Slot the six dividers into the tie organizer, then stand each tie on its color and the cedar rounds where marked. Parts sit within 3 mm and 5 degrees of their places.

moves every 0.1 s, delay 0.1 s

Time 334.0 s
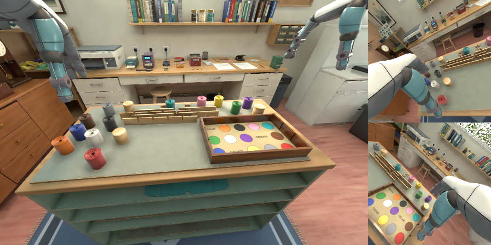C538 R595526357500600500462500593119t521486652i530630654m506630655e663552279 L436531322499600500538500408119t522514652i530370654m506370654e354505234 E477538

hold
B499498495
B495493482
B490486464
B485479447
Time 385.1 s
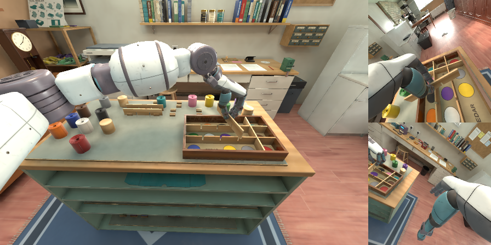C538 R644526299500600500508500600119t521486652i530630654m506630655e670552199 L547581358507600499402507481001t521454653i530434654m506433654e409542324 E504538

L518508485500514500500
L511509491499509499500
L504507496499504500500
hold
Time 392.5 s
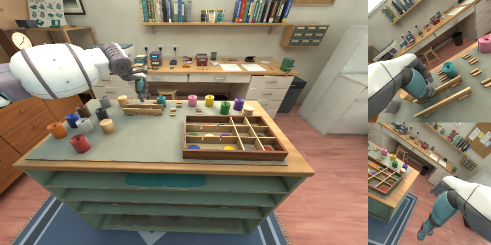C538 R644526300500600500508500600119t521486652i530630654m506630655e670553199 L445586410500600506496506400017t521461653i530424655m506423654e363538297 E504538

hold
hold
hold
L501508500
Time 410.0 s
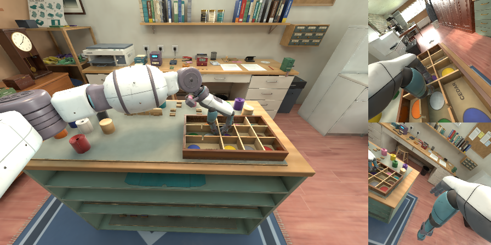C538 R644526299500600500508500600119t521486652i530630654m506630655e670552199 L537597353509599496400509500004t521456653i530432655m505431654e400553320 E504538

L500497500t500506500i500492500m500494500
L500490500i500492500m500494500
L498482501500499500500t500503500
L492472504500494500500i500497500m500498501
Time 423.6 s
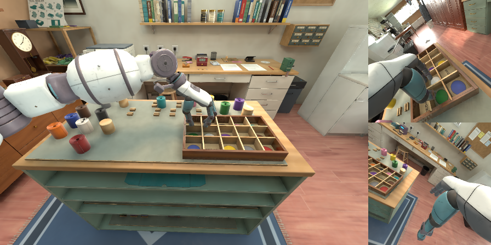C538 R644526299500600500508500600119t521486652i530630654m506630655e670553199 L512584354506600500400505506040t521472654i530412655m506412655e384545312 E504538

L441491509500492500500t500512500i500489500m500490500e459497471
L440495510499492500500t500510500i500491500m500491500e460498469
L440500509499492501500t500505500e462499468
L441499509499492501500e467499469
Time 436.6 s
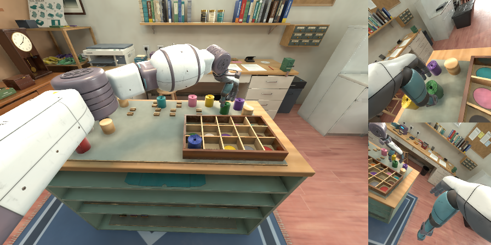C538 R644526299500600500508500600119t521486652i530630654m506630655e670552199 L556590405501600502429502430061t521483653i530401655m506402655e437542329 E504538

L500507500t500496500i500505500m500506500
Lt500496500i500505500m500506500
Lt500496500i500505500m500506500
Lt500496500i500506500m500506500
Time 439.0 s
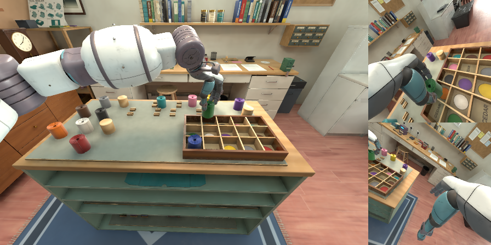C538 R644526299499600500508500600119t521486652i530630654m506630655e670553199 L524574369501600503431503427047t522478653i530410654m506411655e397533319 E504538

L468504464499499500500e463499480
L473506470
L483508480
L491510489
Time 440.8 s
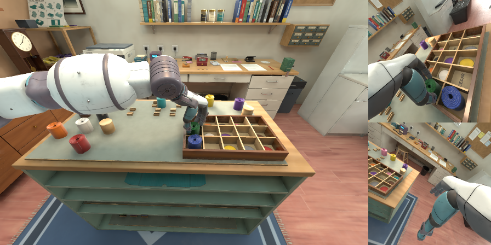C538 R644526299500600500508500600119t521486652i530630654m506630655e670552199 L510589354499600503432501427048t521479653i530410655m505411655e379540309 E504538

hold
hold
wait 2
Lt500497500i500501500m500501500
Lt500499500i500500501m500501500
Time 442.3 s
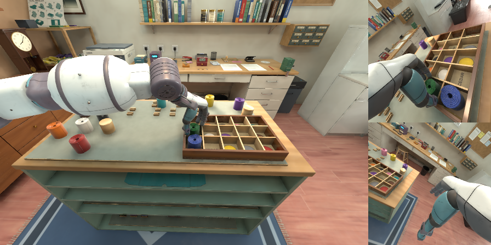C538 R644526299500600500508500600119t521486652i530630654m506630655e670552199 L510589354499600503431501427068t521489653i530400655m505400655e379540309 E504538

L512481530500502500500t500496500e516490510
L517486544500503500500t500495500e524492514
L519491550500503499500e529497516
L520496553500503499500e530502516
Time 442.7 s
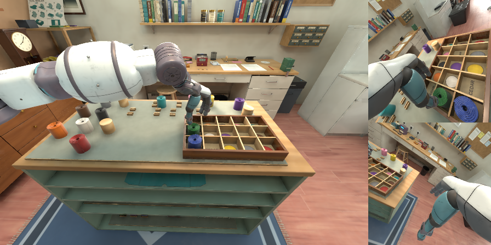C538 R644526299500600500508500600119t521486652i530630654m506630655e670552199 L514582364499600503430501429070t521488653i530398655m506398655e385537313 E504538

L520499554500503499500e533502516
L520500554501503499500e535502516
L520500554501503499500e537503515
L520501554501503500500e541505515
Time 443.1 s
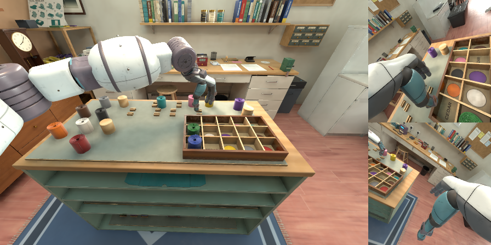C538 R644526299500600500508500600119t521486652i530630654m506630655e670552199 L523581386500600502426501432069t521487653i530398655m506397655e399537320 E504538

L520500554501503500500e544504514
L520503553501503499500e546506513
L519503552501503499500e550505512
L517506546501503499500e547504509
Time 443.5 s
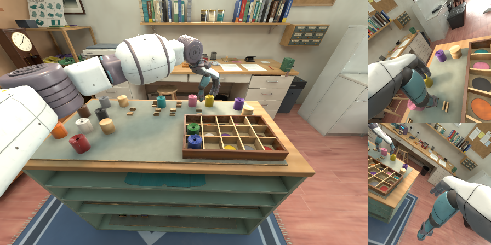C538 R644526299500600500508500600119t521486652i530630654m506630655e670552199 L531581407501600501423501436069t521487653i530398655m506397655e417539326 E504538

L515508538e542506506
L509511525501501500500e529508503
L504511513e515507501
L500508505e502504499
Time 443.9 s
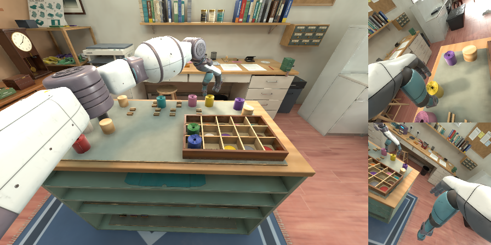C538 R644526299500600500508500600119t521486652i530630654m506630655e670552199 L537584423502600500421501439069t521487653i530398655m506397655e435541329 E504538

L500504501
hold
hold
hold
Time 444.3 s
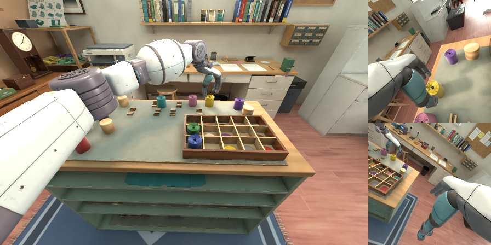C538 R644526299500600500508500600119t521486652i530630654m506630655e670552199 L538586424501600501421502439069t521487653i530398655m506397655e436542329 E504538

hold
L500500500
hold
L500501500t500498500i500502500m500502500
L501507500t500495500i500505500m500505500
L501514501t500495500m500505500
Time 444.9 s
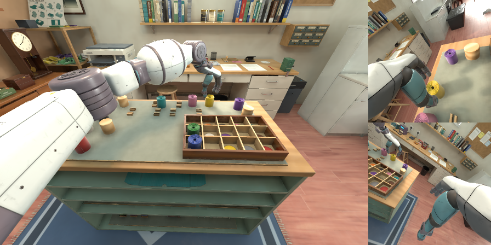C538 R644526299500600500508500600119t521486652i530630654m506630655e670552199 L538586424501600501421502439067t522486653i530399655m506398655e436542329 E504538

L501516501t500495500i500505500m500505500
L501512501t500496500i500505500m500506500
L500506500t500496500i500505500m500506500
Lt500496500i500505500m500506500
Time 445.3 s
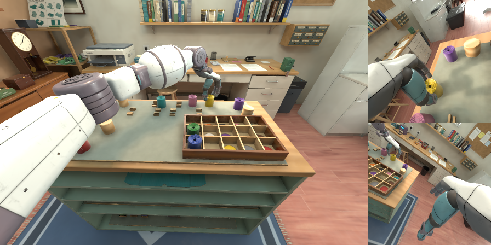C538 R644526299500600500508500600119t521486652i530630654m506630655e670552199 L538591424501600501421502439054t522480653i530406655m506406655e436545329 E504538

Lt500502500i500505500m500506500
L501500500500500499500i500505500m500506500
Lt500499500i500501500m500501500
Lt500492499i500502499m500499499
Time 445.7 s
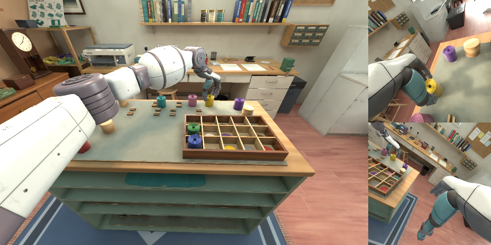C538 R644526299500600500508500600119t521486652i530630654m506630655e670552199 L538592424502600501421503439050t521482653i530412655m506412655e436545329 E504538

Lt501488499i500503499m500499499
Li500505499m500502499
Lt500491499i500507499m500504499
L500499500
L500493500
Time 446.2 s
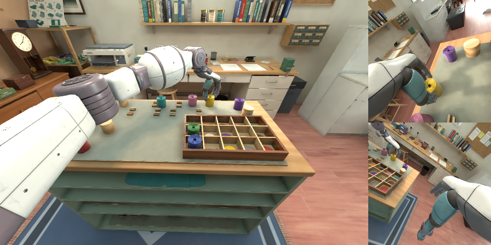C538 R644526299500600500508500600119t521486652i530630654m506630655e670552199 L538592424502600501421503439047t522478653i530411654m506410654e436546329 E504538

L500484498t501491499
L500471492e494483500
L501463484500501500500e490479500
L503462471500502500500e481479498
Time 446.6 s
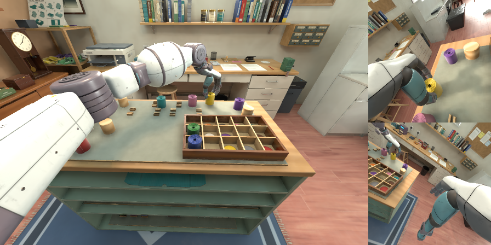C538 R644526299500600500508500600119t521486652i530630654m506630655e670552199 L538586423502600501421502438047t521478653i530411654m506411654e435543328 E504538

L504471458e474485497
L504481450500501500500e468489495
L504489447500502500500e470492495
L505495445e472495494
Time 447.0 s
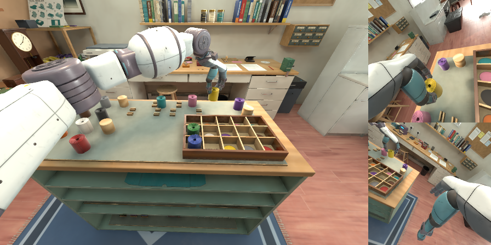C538 R644526299500600500508500600119t521486652i530630654m506630655e670553199 L539574408502600502420503440047t522478653i530411654m506411654e425536327 E504538

L506498444499502500500e475497494
L505500444e480497495
L505501444498502500500e482497495
L505500445e484496495
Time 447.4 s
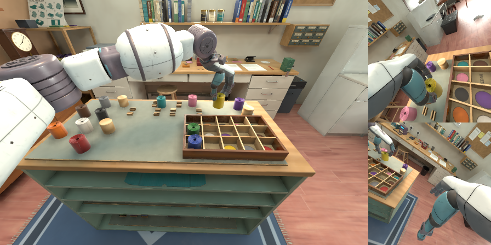C538 R644526299499600500508500600119t521486652i530630654m506630655e670552199 L541572386502600503419503442047t522478653i530411654m506411654e414534325 E504538

L505501444499502500500e487497496
L505500444e488496496
L506500444499502500500e491497497
L506501445e495496498
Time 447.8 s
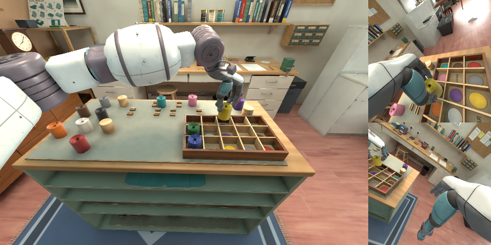C538 R644526299500600500508500600119t521486652i530630654m506630655e670552199 L543573363502600502418503443047t522478653i530411654m506411654e408532323 E504538

L505504447499502500500e498498499
L505505453e498497499
L504507461
L503509474499501501500
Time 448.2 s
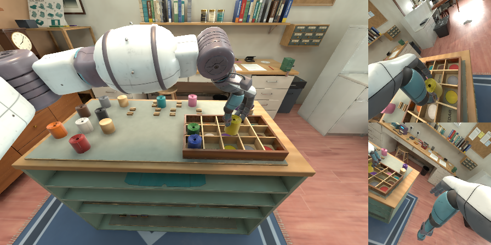C538 R644526299500600500508500600119t521486652i530630654m506630655e670552199 L545574342503600502417503445047t522478653i530411654m506411654e406531322 E504538

L501512486
L500507496
L500503499
hold
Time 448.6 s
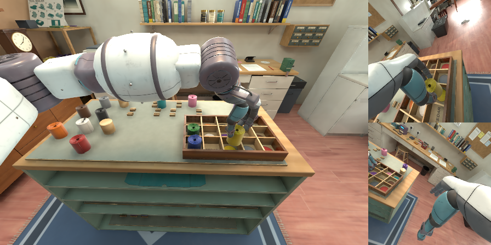C538 R644526300500600500508500600119t521486652i530630654m506630655e670553199 L545578334502600502416502446047t522478653i530411654m506411654e406533322 E504538

hold
hold
hold
L499508502499500500500
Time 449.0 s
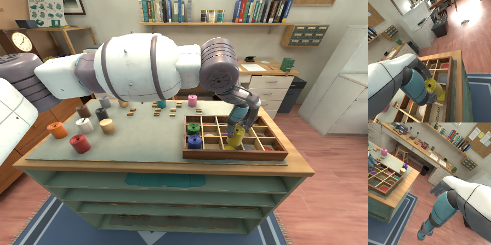C538 R644526300500600500508500600119t521486652i530630654m506630655e670553199 L545578334502600501416502446047t522478653i530411654m506411654e407533323 E504538

L498517502t501492499i499505499
L498526502t501493500i499504500m500502500
L500528501t501494500e497514500
L500524500
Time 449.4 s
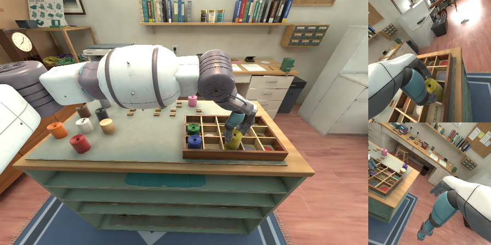C538 R644526300500600500508500600119t521486652i530630654m506630655e670553199 L545585335502600500416502446047t522478653i529411655m506411655e406537323 E504538

L500516499t501495499
L500508499i500504499
Lt500495499
hold
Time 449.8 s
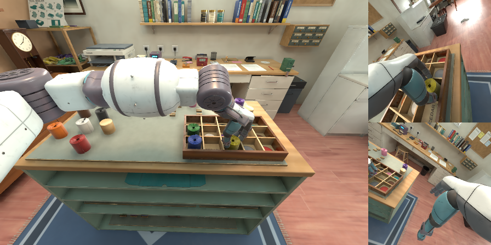C538 R644526300500600500508500600119t521486652i530630654m506630655e670553199 L545591335502600501416502446047t522478653i529411655m506411655e406540323 E504538

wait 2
L500501500t500497500i500502500m500501500
Lt501500500i500500501m500501500
Lt500501500i500499500m500499500
hold
Lt500501500i500499499m500498500
Lt500501500i500498500m500498500
L500499500t500505500i500495500m500495500
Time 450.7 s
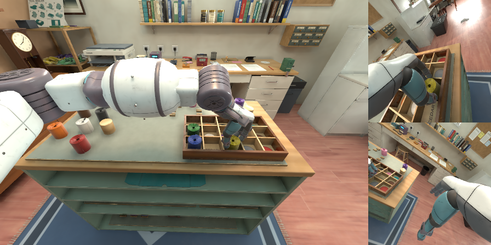C538 R644526300500600500508500600119t521486652i530630654m506630655e670553199 L545591335502600500416502446051t522480653i529409655m506409655e406540323 E504538

L500497500t500508500i500490500m500490500
L500490500500501500500i500490500m500490500
L497482501t500503500i500494500
L482478504t500499500
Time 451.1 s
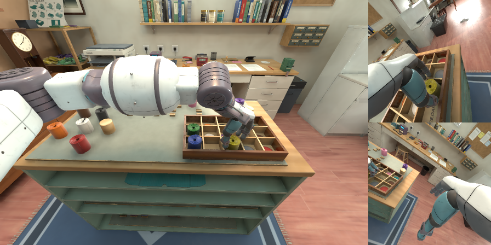C538 R644526300500600500508500600119t521486652i530630654m506630655e670553199 L545588335502600500416502446068t522487653i530399655m506399655e406540323 E504538

L466479507t500499500e466488487
L452485510e455493481
L445490511e450498476
L443497511e449503473
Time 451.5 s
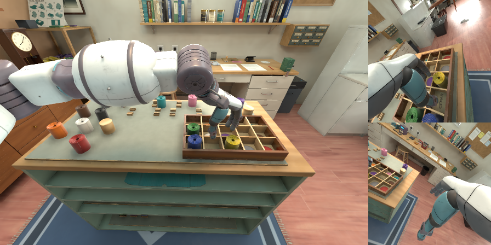C538 R644526299499600500508500600119t521486652i530630654m506630655e670552199 L531581338502600501416502446069t522487653i530398655m506397655e395535318 E504538

L443499511e450502470
L443501511e452503468
L443499512e456503467
L443500512e458505466
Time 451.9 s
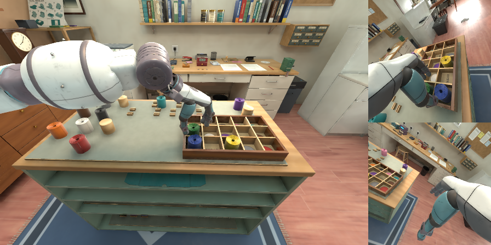C538 R644526299499600500508500600119t521486652i530630654m506630655e670553199 L507580342502600501416502447069t522487653i530398655m506397655e374537306 E504538

L443500512500501500500e462503465
L443499512
L443500511
L443500511
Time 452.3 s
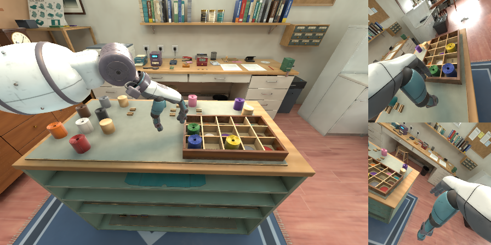C538 R644526299499600500508500600119t521486652i530630654m506630655e670553199 L484580347503600501415503447069t522487653i530398655m506397655e357538291 E504538

L444501511e474502466
L444500512e474500465
L443500512e478500467
L443500511e480502468
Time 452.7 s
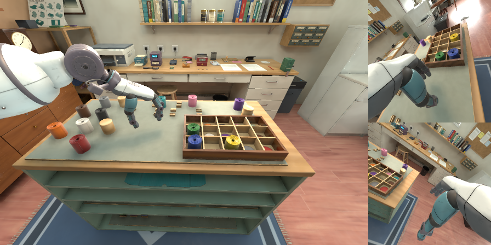C538 R644526299500600500508500600119t521486652i530630654m506630655e670552199 L461580352503600501415503447069t522487653i530398655m506397655e346539276 E504538

L443499512e482501469
L443501511500500501500e484501471
L443500511
L444500511
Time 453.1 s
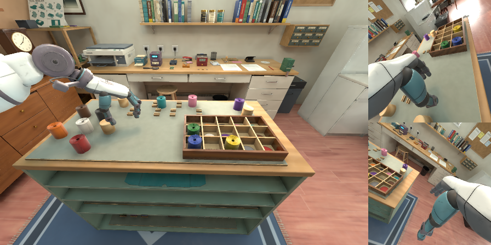C538 R644526299500600500508500600119t521486652i530630654m506630655e670553199 L438580356503600501415503448069t522487653i530398655m506397655e338540264 E504538

L444500512
L443500512
L443500511500501501500e493499483
L444501511e494497485
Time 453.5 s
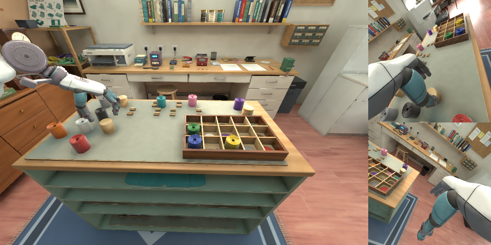C538 R644526299500600500508500600119t521486652i530630654m506630655e670552199 L415580361503600501415503448069t522487653i530398655m506397655e334541255 E504538

L445503511
L450507510
L458510508
L473512505
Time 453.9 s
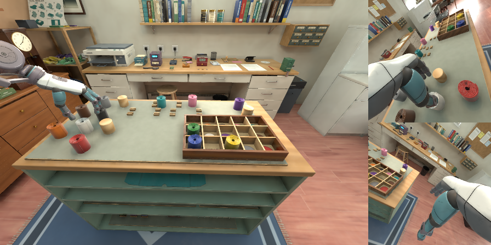C538 R644526299500600500508500600119t521486652i530630654m506630655e670552199 L394582365502600501414503449069t522487653i530398655m506397655e332541250 E504538

L486512503
L495509501
hold
hold
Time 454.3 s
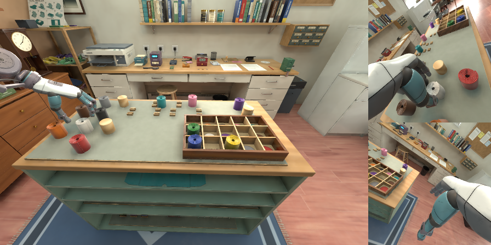C538 R644526299500600500508500600119t521486652i530630654m506630655e670552199 L388586366502600501414502449069t522487653i530398655m506397655e332542249 E504538

hold
hold
L501507500t500498500i500502500m500502500
L501514500t500495500i500505500m500506500
L501516500t500495500
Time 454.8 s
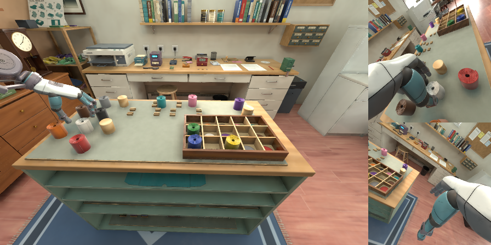C538 R644526299500600500508500600119t521486652i530630654m506630655e670552199 L388587367502600501414502448067t522486653i530399655m506399655e332542249 E504538

L500512500t500495500i500505500m500506499
L500507500t500496500i500505500m500506499
Lt500496500i500505500m500505500
Lt500496500i500505500m500505500
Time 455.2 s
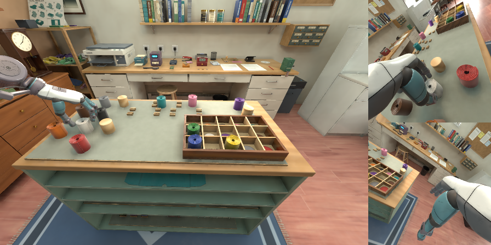C538 R644526299500600500508500600119t521486652i530630654m506630655e670552199 L388592367502600501414502449054t522480653i529406655m506407654e332543249 E504538

Lt500496500i500506500m500505500
Lt500501500i500506500m500505500
Lt500498500i500501500m501500500
Lt500493499i500502499m500500499
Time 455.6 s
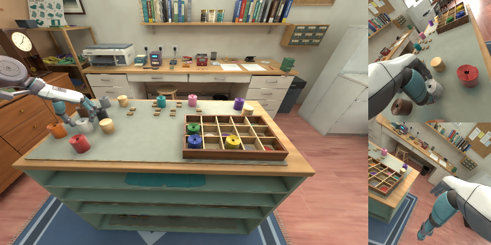C538 R644526299500600500508500600119t521486652i530630654m506630655e670552199 L388592367502600501414502448049t522480653i529411655m506411655e332543249 E504538

Lt500489499i500503499m500500499
Lt500490499i500505499m500502499
L500498500t500490499i500507499m500504500
L501491500t501491499m500505499
L502482500
